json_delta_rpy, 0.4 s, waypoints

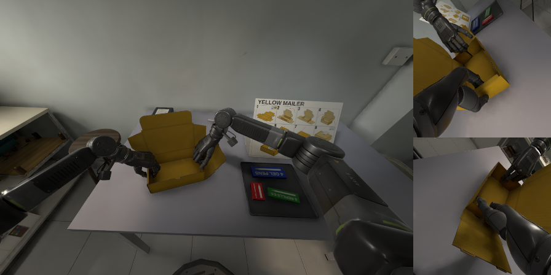R 518 -155 60, 2 -24 -97, -3 97 -24, 0, tips 65 95 79, 22 80 104, 5 84 111, -13 78 106, -32 69 91. L 512 114 39, 2 -2 -100, -3 100 -2, 3, tips 17 -35 122, 22 -53 122, 7 -53 120, -10 -43 55, -22 -41 51. Base. Head -15 36. Camera 129 -21 563, 72 -21 -67, -25 -97 3

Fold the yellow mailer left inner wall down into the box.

{"right": {"position": {"x": -0.7, "y": -1.6, "z": -6.2}, "rotation": {"roll": -1.1, "pitch": 0.5, "yaw": 0.4}, "thumb": {"thumb_x": 0.0, "thumb_y": 0.7, "thumb_z": 0.3}, "index": {"index_x": 2.0, "index_y": 1.0, "index_z": 1.5}, "middle": {"middle_x": 0.0, "middle_y": -0.1, "middle_z": -0.1}, "ring": {"ring_x": -0.5, "ring_y": 1.0, "ring_z": 0.8}, "little": {"little_x": 0.0, "little_y": -0.1, "little_z": 0.0}}, "left": {"position": {"x": -2.6, "y": -2.5, "z": -24.6}, "rotation": {"roll": 4.8, "pitch": 1.3, "yaw": 0.2}, "grip": 0.00, "thumb": {"thumb_x": 2.2, "thumb_y": -28.8, "thumb_z": -13.2}, "index": {"index_x": -1.2, "index_y": 8.9, "index_z": -3.5}, "middle": {"middle_x": -1.0, "middle_y": 7.2, "middle_z": -2.8}, "ring": {"ring_x": -0.1, "ring_y": 0.5, "ring_z": 2.0}, "little": {"little_x": 0.5, "little_y": -0.1, "little_z": 0.2}}, "base": {"forward": 0.0, "left": -0.1, "turn_left": 0.0}}
